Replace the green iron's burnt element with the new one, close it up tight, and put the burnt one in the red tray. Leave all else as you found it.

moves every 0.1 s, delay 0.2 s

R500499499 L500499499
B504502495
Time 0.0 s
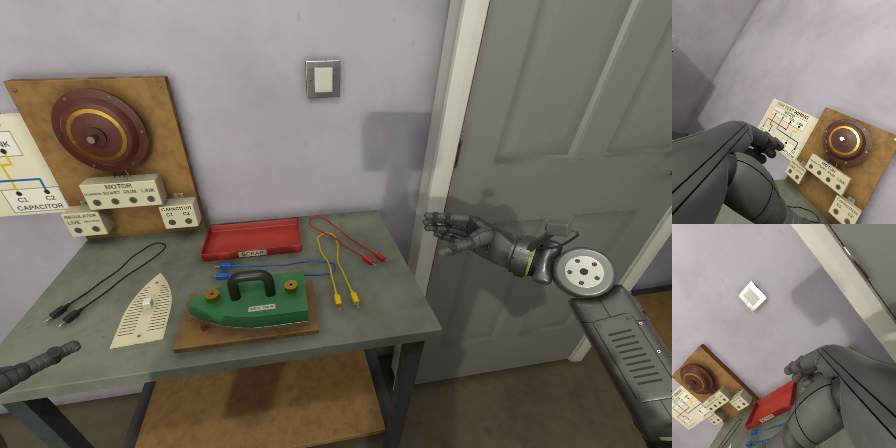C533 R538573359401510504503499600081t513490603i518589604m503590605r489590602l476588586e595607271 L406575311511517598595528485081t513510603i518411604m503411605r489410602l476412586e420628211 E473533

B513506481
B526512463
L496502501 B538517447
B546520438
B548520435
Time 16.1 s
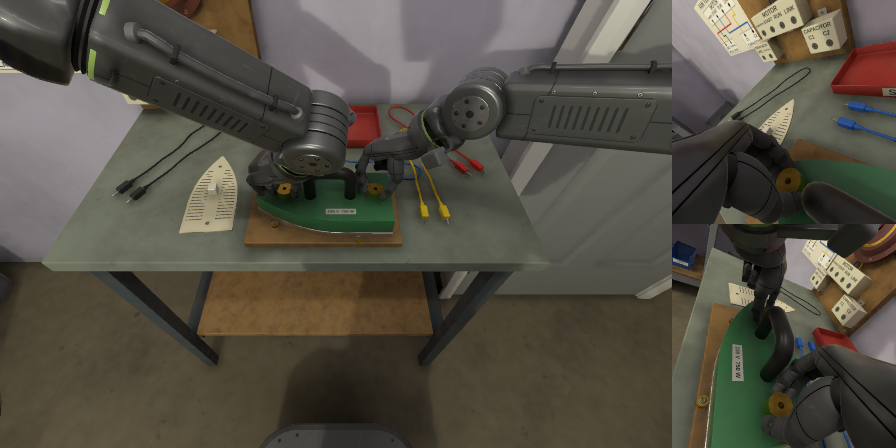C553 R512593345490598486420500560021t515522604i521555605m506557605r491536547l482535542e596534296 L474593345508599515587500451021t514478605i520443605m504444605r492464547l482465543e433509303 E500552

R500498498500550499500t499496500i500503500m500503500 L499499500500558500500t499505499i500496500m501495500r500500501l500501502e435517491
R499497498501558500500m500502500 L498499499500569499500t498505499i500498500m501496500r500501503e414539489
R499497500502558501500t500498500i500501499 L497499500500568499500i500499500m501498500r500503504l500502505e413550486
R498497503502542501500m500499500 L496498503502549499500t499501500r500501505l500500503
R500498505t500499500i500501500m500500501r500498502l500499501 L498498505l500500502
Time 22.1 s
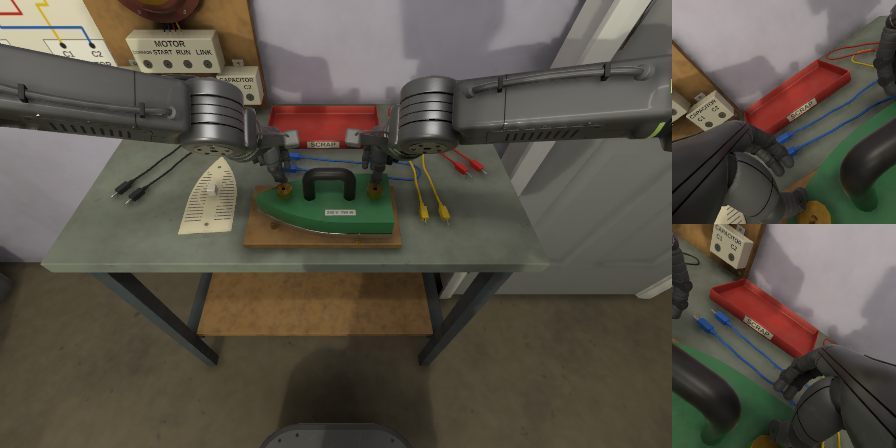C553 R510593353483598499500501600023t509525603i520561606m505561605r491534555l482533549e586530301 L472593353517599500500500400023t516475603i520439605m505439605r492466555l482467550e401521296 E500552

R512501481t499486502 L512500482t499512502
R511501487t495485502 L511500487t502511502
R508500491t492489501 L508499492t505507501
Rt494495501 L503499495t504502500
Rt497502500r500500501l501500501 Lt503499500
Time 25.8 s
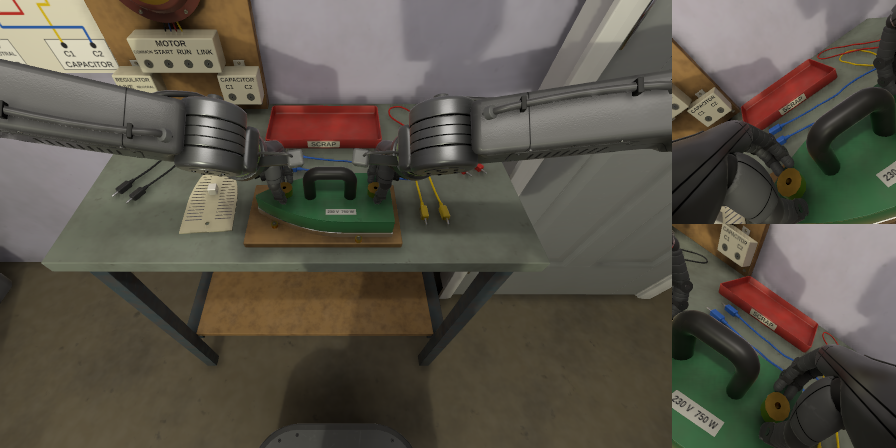C553 R512592345482598500500500600031t513517605i520561606m505561605r491534555l482533550e590529298 L474592345517599500499500400031t513483605i520439605m505439605r492466555l482467550e400521296 E500552

R508499508 L509499509
R509499513t500502499 L509499513
R507500518t499504499 L506499518t501496500
R501500522t498507499 L500500521t501494499
R494500521t500511499e487499508 L493500521t501490499
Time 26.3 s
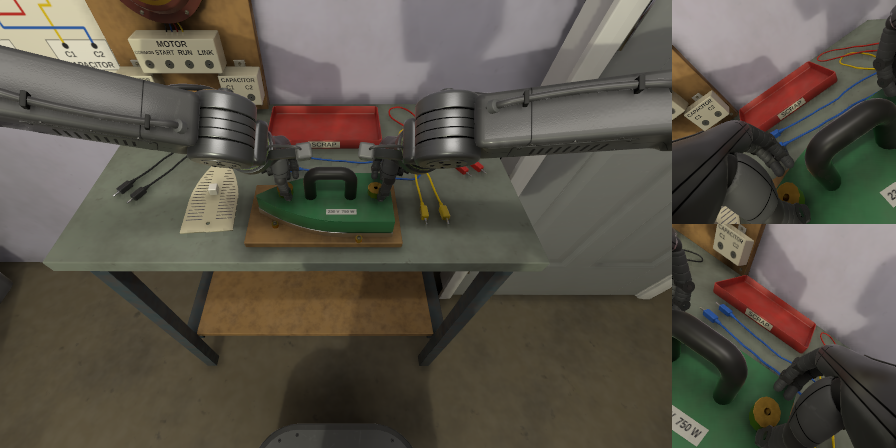C552 R515593349482598500500500600039t512510605i520561606m505561605r491534555l482533550e591530299 L477592349517599500499500400038t513490605i520439605m505439605r492466555l482467550e404521299 E500552

R487500515t503512499 L486500516t497487498
R482499506t506510499 L482500507t495488498
R482498494t505505499 L481499494t491491499
R486498485t504502500 L486499484t494497500
R495499479t502498501 L495498479t499503501e490497492
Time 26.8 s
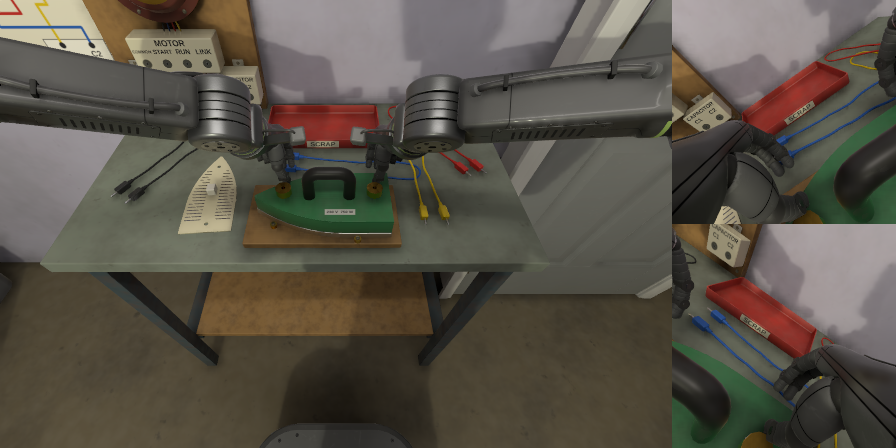C553 R511592354483598500500500600026t513523603i520561606m505561605r491534555l482533550e586529301 L472592354517599500500500400025t513477603i520439605m505439605r492466555l482467550e402522297 E500552

R502500478t501495501 L503499478t501506501e497496496
R509500480t498491502 L509499481
R512500483t495487502 L512500484t504509501
R512500487t492486502 L512499487t506508501
R509500491500504500500t490490501 L509499491500504500500t507505501
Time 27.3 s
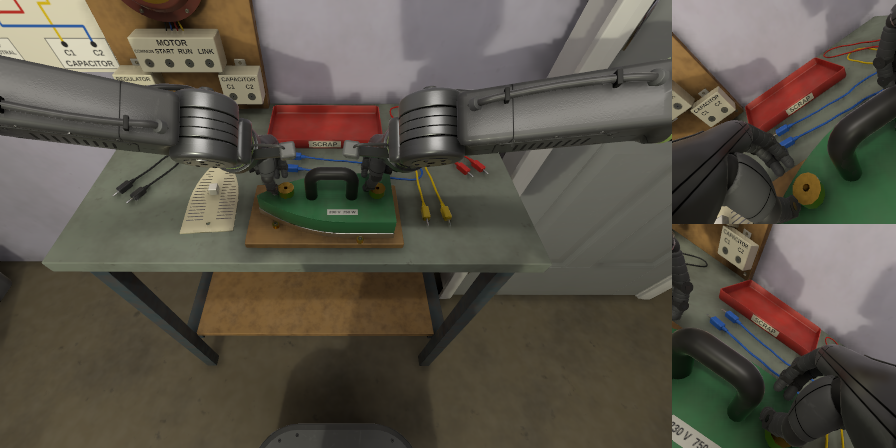C553 R510592347482598500500500600023t520526603i520561606m505561605r491534555l482533550e588529300 L472592347517599500499500400027t508479604i520439605m505439605r492466555l482467550e400521295 E500552

R504500495500521500500t493495500e486494507 L504500495500518500500t503501500
R499500496499540500500t499501500e463479514 L500501498500534500500t500498500e481512491
R497500497500553499500t502504500e442462516 L498501499500546500500t498497500
R497500497500559499500e427454512 L498500500500551500500e484514494
R499499498501560499500e419454506 L500499501501552499500
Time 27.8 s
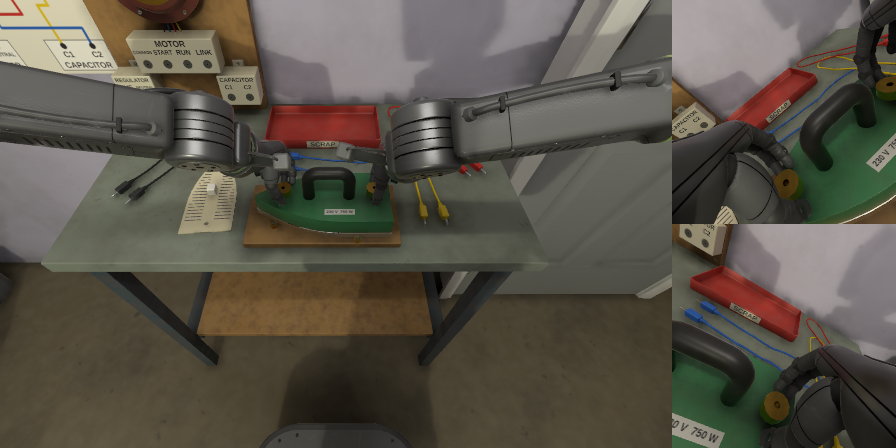C553 R512593344482598504527501596035t510514605i520561606m505561605r491534555l482533550e585527301 L474593344516599496476499403032t514484604i520439605m505439605r492466555l482467550e397522294 E500552

R501498499501557499500e423461500 L502498501501548498500
R501498499501540499500 L502497501501534498500
hold
hold
hold
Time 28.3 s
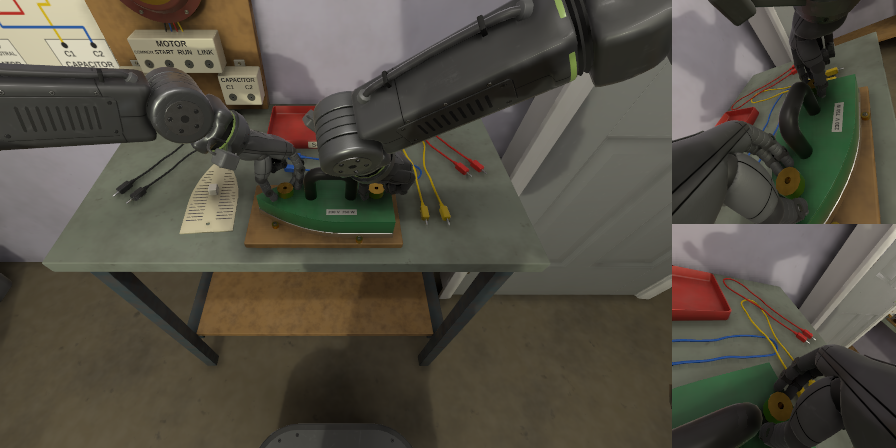C553 R512593344490598515585501553031t512517605i520561606m505561605r491534555l482533550e558510303 L474593344511599487423500437030t513482605i520439605m505439605r492466555l482467550e393529294 E500552

hold
hold
hold
L501500499
R501499500
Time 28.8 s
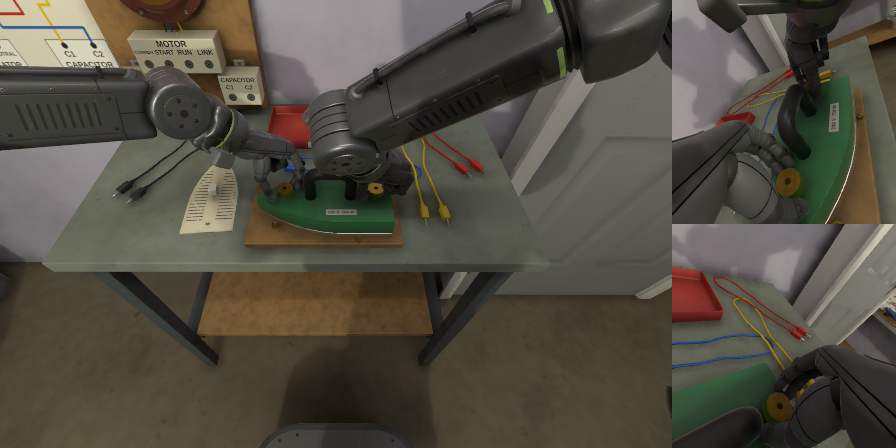C553 R512593344491598515586500550031t512517605i520561606m505561605r491534555l482533550e555510303 L474593345511599487421500439030t513482605i520439605m505439605r492466555l482467550e393531294 E500552

hold
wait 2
Rt500504500i500496500m500498501e495496498 Lt500497500i500503500m500503500
R501500499500499500500t500506500i500494500m500496501 L500499499500499500500t500495500i500505500m500504500
R501499499500498500500i500494500 L500499499500497500500t500495500i500505500m500504500
R501499499500495500500t500501500i500494500m500494500e500496497 L500499499500494500500t500495500i500505500m500504500
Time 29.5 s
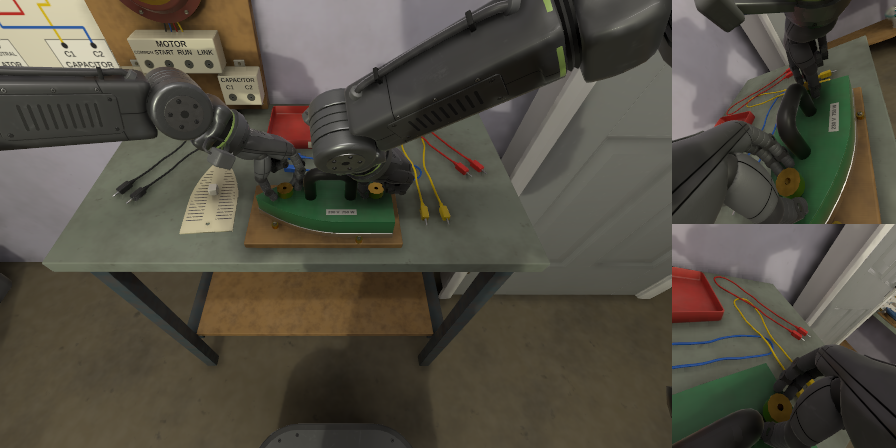C553 R512593345491598515586500550029t512519605i520559606m505560605r491534555l482533550e555509303 L474593345511599487421500439028t513481605i520441605m505441605r492466555l482467550e393531294 E500552

R501499499500488500500t500503499i500498499m500499499 L501500499500488500500t500500499i500501500m501500500
R502500499500479500500t501509498i499497499m500497499r500500499l500500499 L501500498500479500500t500494499i500503499m500502499e502488497
R502500499500466500500t501515496i499496498m500496498r500500497l500500498 L500500497500467501500t501489497i499506498m500505498r500500498l500500498e500495498
R502499500500456500500i499495498m500495498e543504494 L500500497500456501500t501487497m499506498e499508502
R501499500500446500500t499516495i499494498m500495498l501500498e564522496 L501499498500447500500t502490498r500500497l501500498
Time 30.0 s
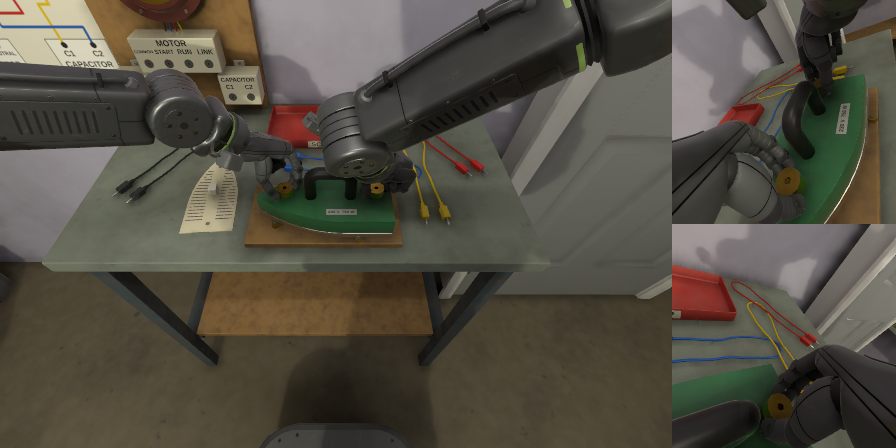C553 R512593345489599513577500564021t514521605i520554605m505556605r491534555l482533549e556507301 L474593345513599488432500426022t512478604i520444605m505442605r492466555l482467550e393528293 E500552

R502499500500437501500r500500498l501501498e576534492 L501499499501437500500t502491497i499508498m500508497l501500498
R502499501500431501500t499515496r500500498e578541487 L501499499501430500500t503490497i498509498m500509497r500500498e536491525
R503499501501430501500t499514496m500494498r500500498l500500498 L502499498502429500500t502489497r500500498l500500498e555474528
R502500500501432501500r500500498l500500498 L502499498502432500500t502488497m500507498r500500498l500500498e571457524
R502499501501438501500e527517490 L501499498501437501500i499507498r499500498e579449516
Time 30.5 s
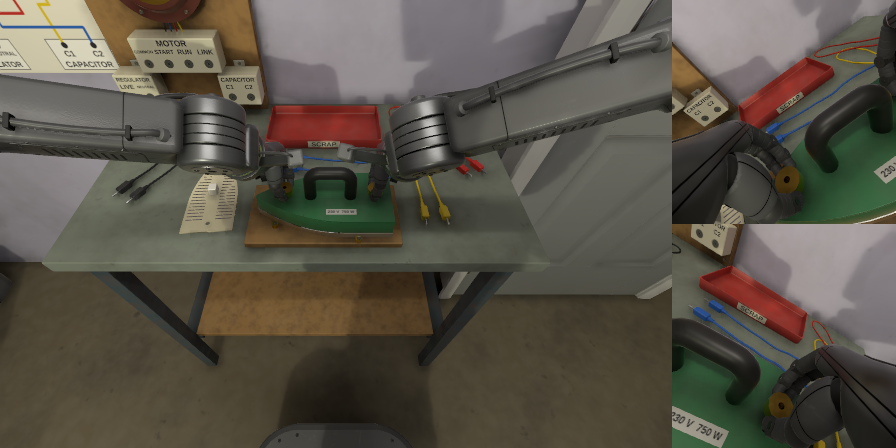C553 R512593345483599499504502600020t514523604i520554605m505556605r492534551l482534546e580515298 L474593344517599500509499400020t512476604i520444605m505443605r492466552l483467547e397528297 E500552

R501499501501443502500i499493498r500501498l500500498e524536498 L500499498500442502500t503487496r499500498l500499498e580452507
R500499502501448503500e523556505 L500498498500446502500e577461501
R501499501501461503500 L500498498500460502500e557474498
R501499501501477503500t498513496r500501498l500501499 L500498499501477501500r500499499l500499499
hold
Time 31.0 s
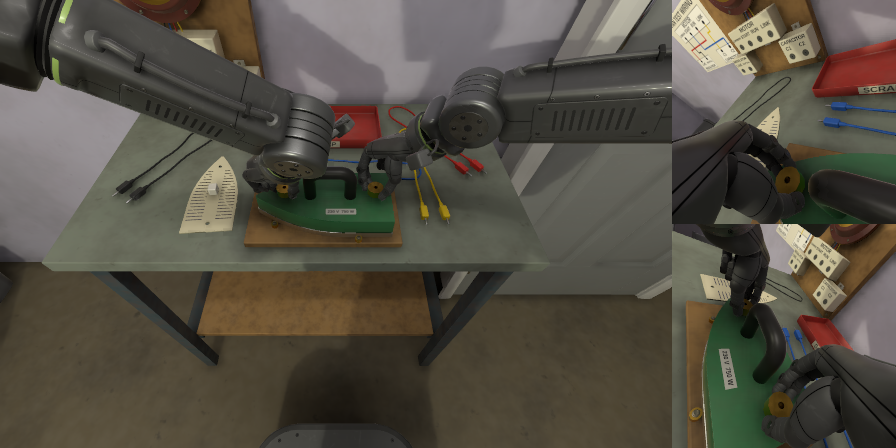C553 R512593345489599487428501569020t514523604i520555605m506556605r492535549l482534544e593527295 L474593345510599513581500442020t513476604i520444605m505444605r491466549l482466544e427510303 E500552

R500499500
hold
Rt496513496r500501499l500501500 Lr500499499l500499499
Rt497508498i499495499m500496499r500501500 Lt502492498i499504499m500504499
R501499500500502499500t500501500i500499500m500499500r500499500l500499500 L499499499500502500500t500499500i500501500m500501500r500501500l500500501
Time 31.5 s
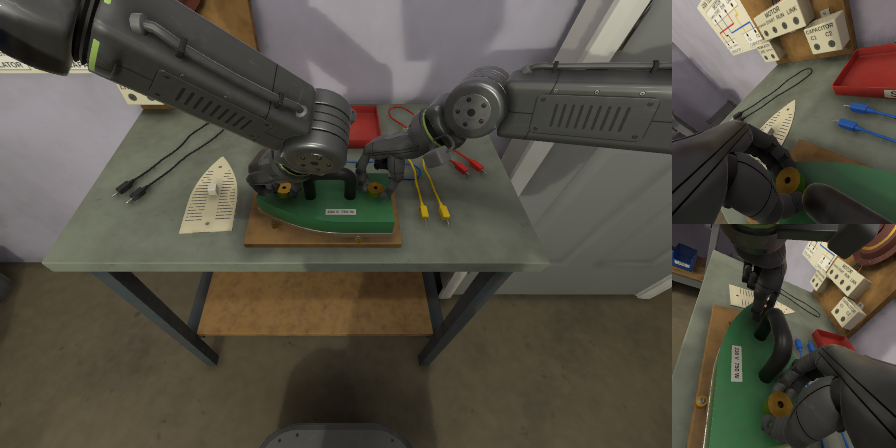C553 R512593345489598486419499559020t515523604i520555605m506556605r492536547l482535543e596534296 L474593344508599515588501453020t513476604i520444605m505444605r492465548l482465543e435507302 E500552

R501499500500506499500t500499500i500501500m500501500r500499500l500499500 L499499499500506500500t500501500i500499500m500499500r500501501l500501501
R501499500500515499500t500499500i500501500m500501500 L499499499500514500500t500501500i500498500m500498500
R501500499499526500500t500498500i500502500m500502500e498486497 L499499499500525500500t500501500i500498500m500498500
R500500497499539499500t500498500i500502500m500503500e500494498 L499499500500539500500t500502500i500497500m500497500
R499500497500548500500t500497500i500503500e499505502 L499500499500549500500t500503500i500497500e450508492
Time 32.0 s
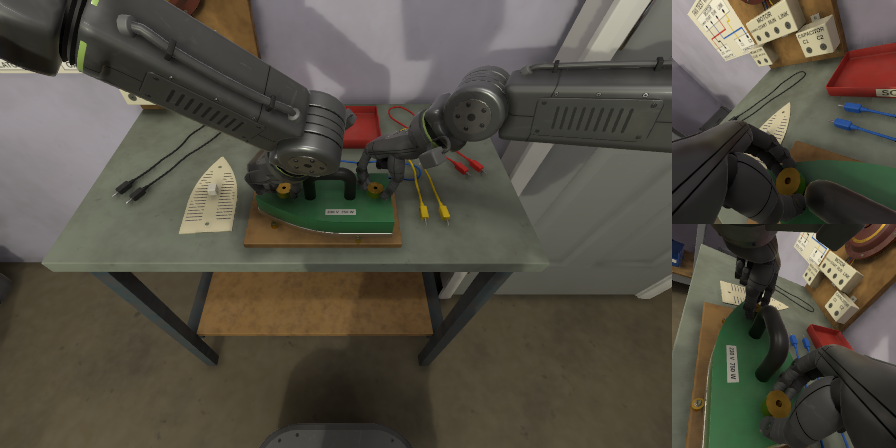C553 R512593345489599487425500566024t515521605i520558605m506557605r492535547l481534543e596533295 L474593344509599514583501445024t513479604i520443605m505442605r492466548l481466544e433507302 E500552

R499499498501559500500 L499500499499559499500e427530492
R499498500502568500500e474497518 L499500500499567499500r500500501l501500501e414547489
R498498499502573500500t499499500r500500501l501500501e453477524 L497499501500572499500r500500503l500500502e419549482
R497497499502573500500r500501504l501499504e432456523 L497499501501573499500l500500502e437541480
R499497498502570499500t498499500m500501500r500499504e419443516 L498499500502569499500r500500503l500500502
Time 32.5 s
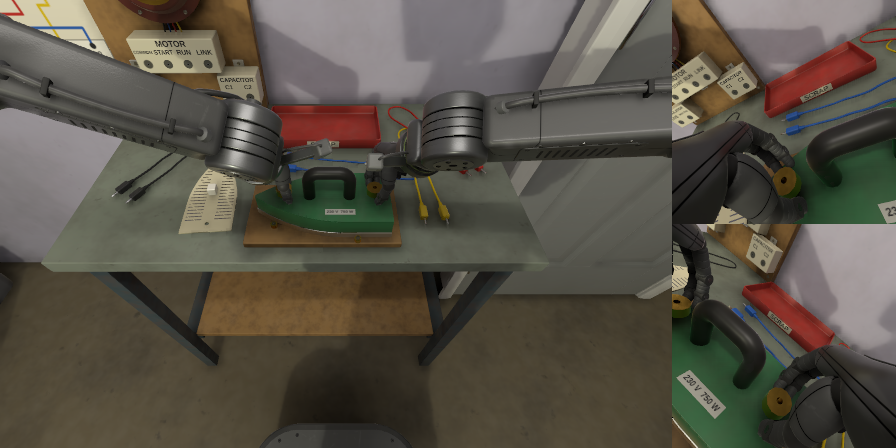C553 R512593344483598497493502600030t515518604i520561605m506560605r492535547l481534543e593531297 L475593344516599501520498402029t513481604i520439605m505439605r492466549l482466544e411513299 E500552

R501497499501564499500e415445507 L499498501502563498500t500501500r500500503l500500502e476523491
R502498499501559498500r500498503e417454500 L501497503502557498500e482537499
R501498499501547499500r500499503l500500501e433468496 L502497503501545497500
R500498499501529499500l500500501 L501498501501528497500r500500502l500500501e492534504
Rr500500502l500500501 Ll501501503
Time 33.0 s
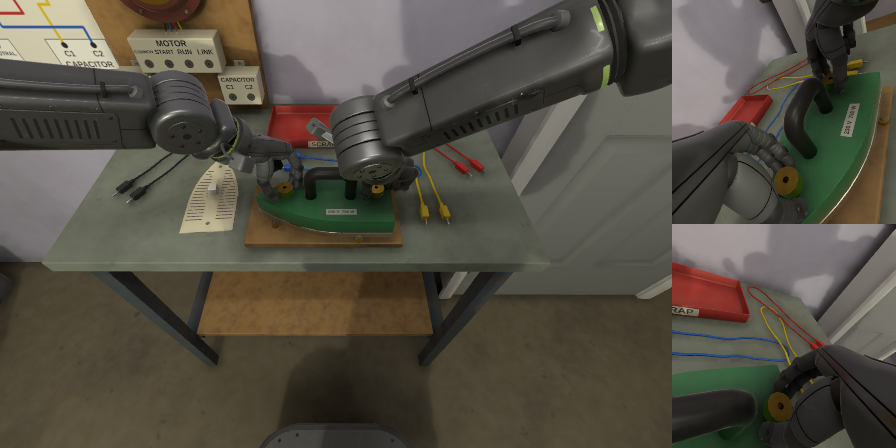C553 R512593345489598514580501560031t513517604i520561605m506561605r492533553l482533547e558509303 L474593345511599488429499430030t512482604i520439605m505439605r492466553l481466547e393530294 E500552

Rl500500501
Rr500500501l500500501 L502499498500501500500l501500501
Rl500500501 Ll500500501
Rl500500501
Rt500503500i500497500m500497500l501500502 Lt500498500i499503500m500503500
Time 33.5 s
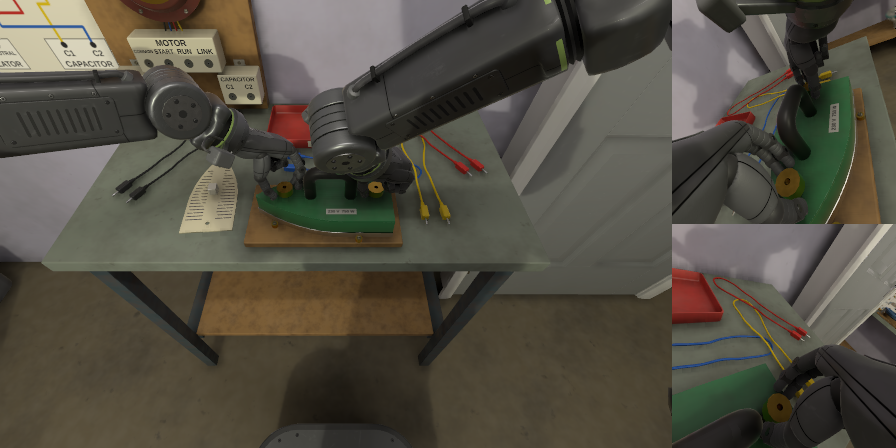C553 R512592345491598516587500550031t513517604i520561605m506561605r492533555l482533548e554507302 L474592345511599487421501439030t512482604i520439605m505439605r492466555l482467550e391534294 E500552

Rt500505500i500495500m500495500 Lt500496500i499505500m500505500
R501500499500499500500i500495500m500495500 L501500499500499500500t500496500i500505500m500505500
R501500499500497500500t499500500i500495500m500495500 L500500499500497500500t500496500i500505500m500505500
R501500499500495500500t500503499i499499499m500499499 L500500499500494500500t500496500i500504500m501500500
R502499499500488500500t500508498i499498499m499498498r500501499l500500499 L500500499500488501500t500499500i500502499m500502499
R501499499500479500500t501513497i499496499m499496498r500500498l500500498e514496496 L500500498500479501500t501493498i499504498m500505498r500500499l501500499
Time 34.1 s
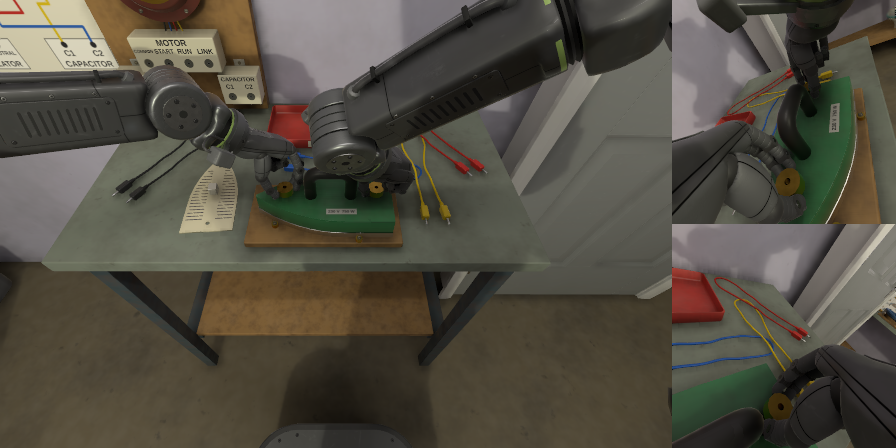C553 R512593345491598515586500551023t513520605i520556605m506556606r492533555l483533550e554508302 L474592345511598487422501438023t513479604i520444606m505443606r492466555l482467550e392534294 E500552

R502499500500466500500t501514497i499495499m500495499r500500497 L500500497500467501500t501491497i499506498m499507497r500500498l501500498e502490499
R502499500500454500500t500514496i499494498l500500498e544503493 L500500497500455501500t501491498m500506498e502499502
R502499500499444500500r500500498l500500498e566521495 L500499498500445500500t501490497i499508498m500507497r500500498l500500498
R502500500499435501500i500496499m500496498r500500498e581538492 L501499498501435500500t502490498i498509498m500509497r500500498l500500498
R502499500500430501500t499514496r500500498l501500498e580543487 L501499498501429499500r500500498e538489526
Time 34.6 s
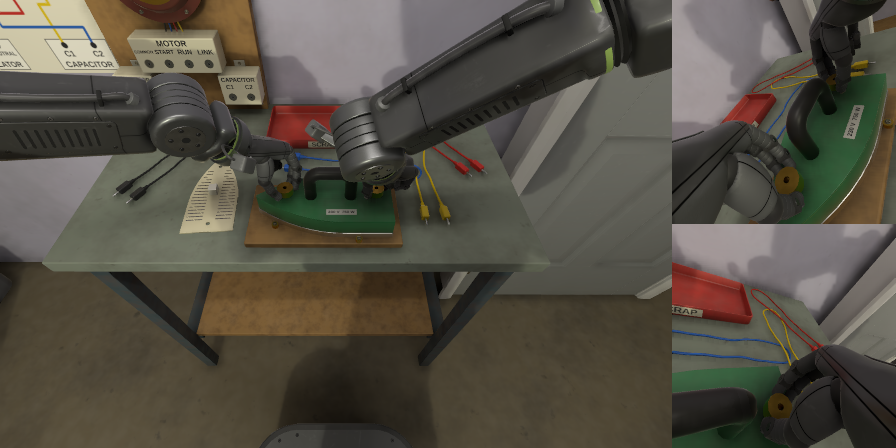C553 R512593345486599510557500582020t514521604i519554605m505555605r492533552l482533548e567508300 L474593344514599491454499411020t512476604i521444605m505443605r492466553l482467549e392531294 E500552

R502499500501430501500t498513496r500500498e564537484 L502499498502429500500t501489497r500500498l501500498e556470528
R502500500501432501500 L501499498501432500500r500500498e571454524
R501500501501438501500i499494499r500501498l500500498e526518491 L501499497501438501500r500500498l500500498e579448516
R500499502501443502500e521533499 L500499497500442502500e579452508
R500499502502448503500e520552505 L500499498500447502500t503488497r500500498l500500498e575461502
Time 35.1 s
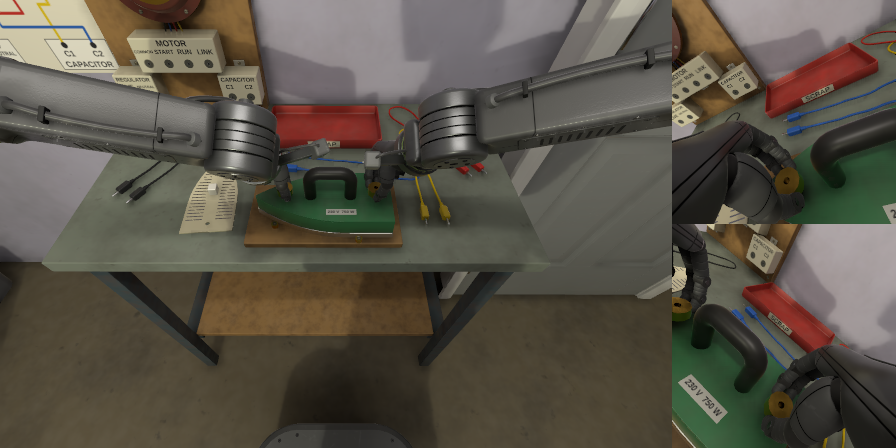C553 R512593344485599493473502596020t514523604i520555605m505556604r492533550l483533546e589519295 L475593344517598506539499408020t512477604i520445605m505444605r492466551l483467546e407523302 E500552

R500499501501462503500 L500499498500462502500e555475499
Rt498512497i499494498r499501499l500501499 L500499498500479501500
R500499500
Lm500507498r500499499l500499499
Lt500492498i499506498m500504499
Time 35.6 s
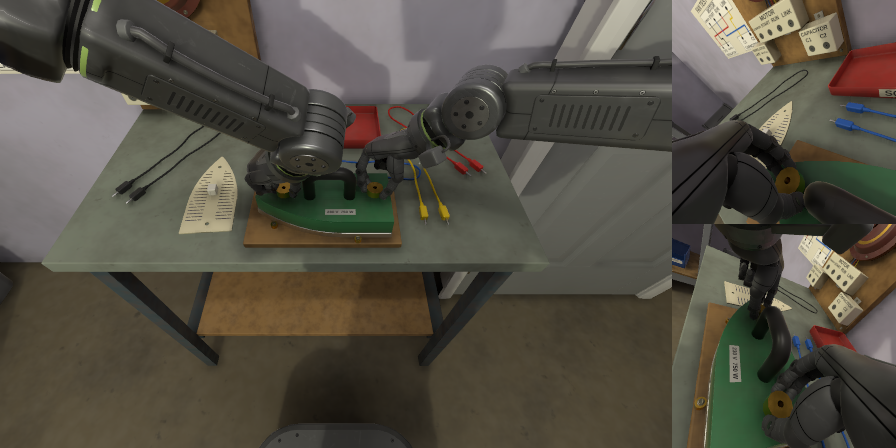C553 R512593345490598486420500560020t514523604i520555605m505556604r492534548l482533544e595533296 L474593344508599515587500451020t513477604i520445605m505444605r492466548l482467544e432509303 E500552

Lt500490497
Rt498506499i499496499m500497500 Lt500494499i499504499m500503499
R500499500500501500500t500501500i500499500m500499500 L500499499500501500500t500499500i500501500m500501500l500501500e504497498
R501499500500506500500t500499500i500501500m500501500 L500499499500506500500t500501500i500499500m500499500r500501501e501494496
R501499499500515500500t500499500i500502500m500502500 L500499499500515500500t500501500i500499500m500499500
R501499499500528500500t500498500i500502500m500503500e498482496 L499499500500527500500t500502500i500498500m500498500
